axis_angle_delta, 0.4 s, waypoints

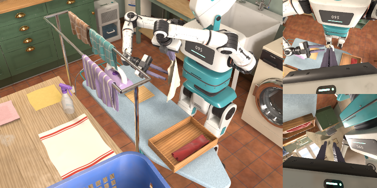R 333 -63 1109, -32 94 -9, -79 -22 57, 26. L 374 16 1289, -50 -16 -85, -33 94 1, 2. Base. Camera 1276 843 2102, -49 -58 -66, -76 65 -1

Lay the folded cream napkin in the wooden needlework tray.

right position: -1.0 3.1 -0.2; rotation: -0.06 0.92 -0.39 5.2
left position: 0.0 0.0 0.0; gripper: 0.3
base: 0.0 0.0 0.0
